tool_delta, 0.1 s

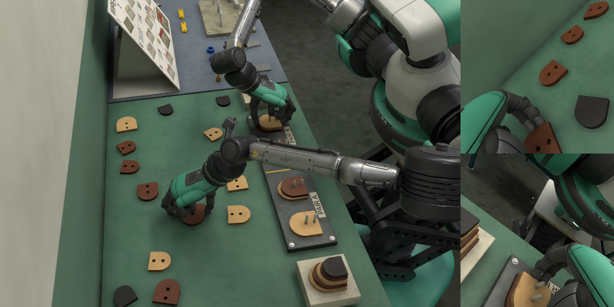R 92 725 843, 2 100 -1, 99 -2 15, 52, tips 15 11 124, 23 78 125, 6 78 125, -10 41 60, -21 40 54. L -96 749 574, -1 100 0, 100 1 2, 50, tips 15 -12 124, 24 -77 126, 7 -77 126, -9 -41 61, -21 -40 55. Camera 1624, -1 71 70, 100 1 0

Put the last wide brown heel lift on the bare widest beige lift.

R500500498500500500501t500499500i500501500m500501500r500500500l500500500 L500500499500500500485t501494500i500501500m500503499r499499499l500500500
